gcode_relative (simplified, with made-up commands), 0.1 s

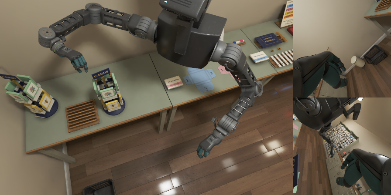R 444 -410 585, 31 46 -84, -15 89 43, 17, tips 15 24 124, 15 69 125, 7 43 74, -10 40 66. L 493 335 281, 42 20 -89, -76 60 -22, 24, tips 15 -27 125, 24 -66 126, 6 -66 125, -10 -40 66. Base. Camera 794 137 1311, -42 -21 -88, -43 90 -1

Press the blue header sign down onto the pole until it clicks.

T1 G91 G1 X-0.5 Y8.8 Z8.5 A-0.4 B6.6 C-3.0 S16.8
T2 G91 G1 X0.0 Y0.0 Z0.0 A0.0 B0.0 C0.0 S24.4
